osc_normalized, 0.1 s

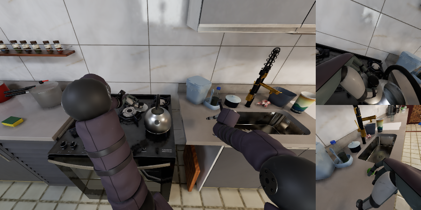R 702 245 117, 25 64 -73, 83 -52 -18, 49, tips 15 -3 140, 15 86 140, 7 35 79, -9 32 70, -22 32 63. L 395 622 186, 71 -38 -59, -46 -89 0, 17, tips 15 -16 140, 15 -57 140, 7 -37 66, -9 -36 57, -23 -36 52. Camera 32 66 677, 55 58 -61, 73 -69 0

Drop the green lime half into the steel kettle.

[0.094, -0.079, -0.055, -0.036, -0.035, 0.005, 0.14, 0.000, 0.000, 0.000, 0.000, 0.000, 0.000, 0.000, 0.000, 0.000, 0.000, 0.000, 0.000, 0.000, 0.000, 0.000, 0.000, 0.000, 0.000, 0.000, 0.000, 0.000, 0.98, 0.000, 0.000, 0.000, 0.000, 0.000, 0.000, 0.000, 0.000, 0.000, 0.000, 0.000, 0.000, 0.000, 0.000, 0.000]
